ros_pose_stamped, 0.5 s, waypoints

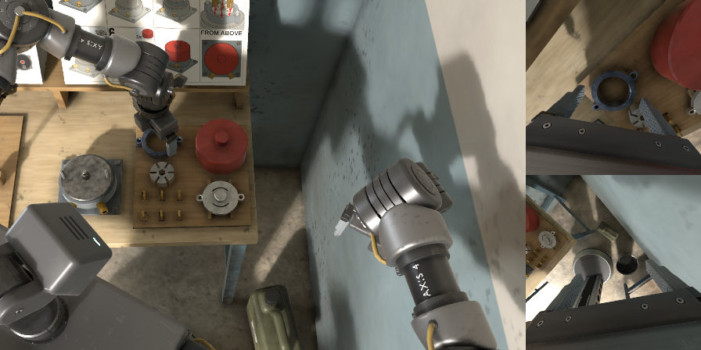R 402 -374 341, 0 0 -100, 0 -100 0, 110. L 540 145 47, 0 0 -100, -41 -91 0, 98. Camera 18 -257 1210, 43 11 -90, 44 -89 10
right_pose: {position: {x: 0.4016, y: -0.3738, z: 0.3411}, orientation: {x: -1.000, y: 0.000, z: 0.000, w: 0.000}}
right_gripper: {position: 0.1100}
left_pose: {position: {x: 0.5398, y: 0.1453, z: 0.0474}, orientation: {x: 0.977, y: -0.211, z: 0.001, w: 0.001}}
left_gripper: {position: 0.0980}

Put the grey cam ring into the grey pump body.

right_pose: {position: {x: 0.4015, y: -0.3740, z: 0.3411}, orientation: {x: -1.000, y: 0.000, z: 0.000, w: 0.000}}
left_pose: {position: {x: 0.5400, y: 0.1452, z: 0.0177}, orientation: {x: 0.977, y: -0.211, z: 0.001, w: 0.001}}
